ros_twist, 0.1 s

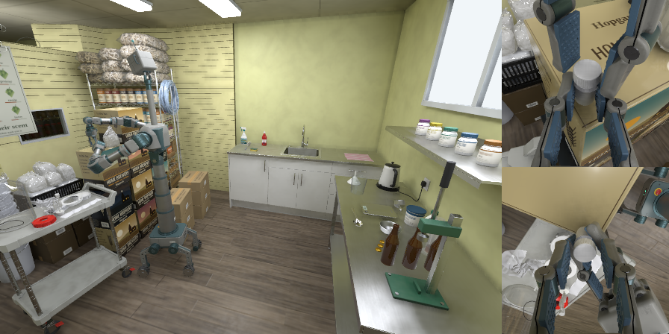R 588 -77 364, 0 0 -100, -97 -23 0, 32. L 587 -74 328, 68 -66 -33, -70 -72 1, 19. Base. Camera -790 1908 856, -2 -94 -34, -100 2 0

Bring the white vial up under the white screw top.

right_twist: {linear: {x: 0.000, y: 0.000, z: 0.000}, angular: {x: 0.09, y: 0.01, z: 1.81}}
right_gripper: {position: 0.032}
left_twist: {linear: {x: 0.000, y: 0.000, z: 0.000}, angular: {x: 0.00, y: 0.00, z: 0.00}}
left_gripper: {position: 0.000}
cmd_vel: {linear: {x: 0.000, y: 0.000}, angular: {z: 0.00}}
